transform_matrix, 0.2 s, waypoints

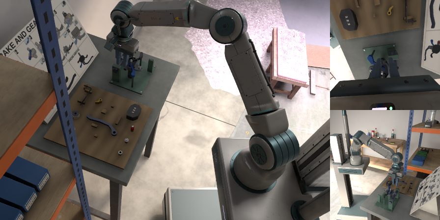R 521 -427 986, 0 0 -100, 90 -43 0, 18. Base. Camera 512 424 1861, -14 -58 -80, -99 4 14
matrix: 0.432 0.902 -0.002 0.521 0.902 -0.432 0.004 -0.427 0.003 -0.003 -1.000 0.986; gripper: 0.018
base: 0.000 0.000 0.000

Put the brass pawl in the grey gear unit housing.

matrix: 0.575 0.818 -0.001 0.549 0.818 -0.575 0.005 -0.389 0.003 -0.003 -1.000 0.961
